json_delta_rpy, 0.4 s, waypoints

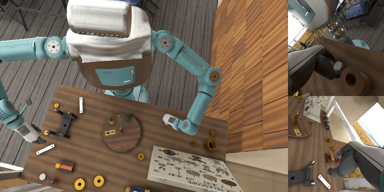R 414 -380 226, 0 0 -100, 87 50 1, 27, tips 15 18 124, 15 76 125, 6 43 74. L 364 278 15, 0 0 -100, 62 79 0, 15, tips 15 -25 124, 15 -68 125, 7 -44 65. Base. Camera 577 82 1122, -34 6 -94, 10 99 2

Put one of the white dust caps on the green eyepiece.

{"right": {"thumb": {"thumb_x": 0.2, "thumb_y": 0.6, "thumb_z": 0.0}, "middle": {"middle_x": 0.0, "middle_y": 0.0, "middle_z": 0.2}}, "left": {"position": {"x": -3.1, "y": -11.0, "z": 31.3}, "rotation": {"roll": 0.3, "pitch": 0.4, "yaw": 0.5}, "grip": 0.01, "thumb": {"thumb_x": 1.0, "thumb_y": -11.7, "thumb_z": -3.0}, "index": {"index_x": 2.2, "index_y": 10.6, "index_z": -2.4}, "middle": {"middle_x": 0.0, "middle_y": -1.0, "middle_z": -1.7}}, "base": {"forward": -0.2, "left": 0.2, "turn_left": 0.0}}
